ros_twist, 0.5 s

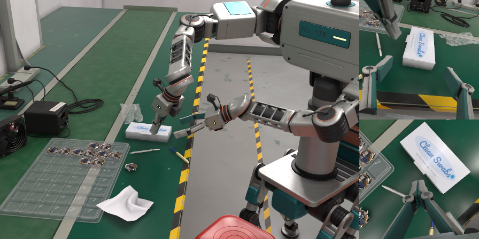R 667 -309 819, 8 -44 -90, -98 -21 1, 0. L 555 -290 801, 58 -69 -42, -77 -64 0, 108. Camera 1524 867 1586, -57 -69 -44, -78 63 2

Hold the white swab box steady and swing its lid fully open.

right_twist: {linear: {x: 0.008, y: 0.002, z: -0.015}, angular: {x: -0.01, y: 0.00, z: -0.19}}
right_gripper: {position: 0.000}
left_twist: {linear: {x: 0.007, y: -0.007, z: -0.011}, angular: {x: 0.00, y: 0.00, z: 0.00}}
left_gripper: {position: 0.108}
